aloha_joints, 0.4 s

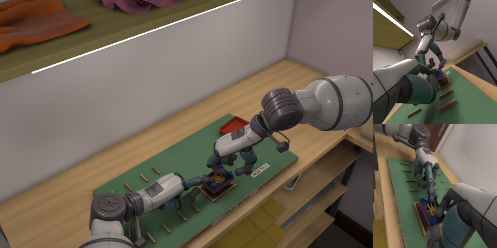R joints 66 45 -65 121 44 -63 27, 587 -39 64, 0 0 -100, 73 69 0, 10, tips 24 37 134, 26 80 135, 9 54 91. L joints 49 42 -44 89 125 -60 -85, 623 92 24, -1 -61 -79, 0 79 -61, 0, tips 44 -96 117, 40 -136 150, 7 -50 80. Torso joints 502. Base. Camera 135 471 799, 61 -48 -63, -64 -77 -3
[0.863, 0.741, -0.772, 1.554, 2.174, -1.051, -1.486, 0.00, 0.044, -0.096, 0.117, 0.040, -0.136, 0.150, 0.007, -0.050, 0.080, 1.148, 0.788, -1.142, 2.108, 0.773, -1.107, 0.464, 0.08, 0.024, 0.037, 0.134, 0.026, 0.080, 0.135, 0.009, 0.054, 0.091, 0.502, 0.000, 0.000, 0.000]

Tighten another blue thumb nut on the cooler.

[0.878, 0.746, -0.798, 1.564, 2.126, -1.034, -1.464, 0.00, 0.044, -0.096, 0.117, 0.038, -0.116, 0.155, 0.007, -0.050, 0.080, 1.180, 0.793, -1.149, 2.118, 0.799, -1.115, 0.465, 0.08, 0.024, 0.037, 0.134, 0.026, 0.080, 0.135, 0.009, 0.054, 0.093, 0.501, 0.000, 0.000, 0.000]
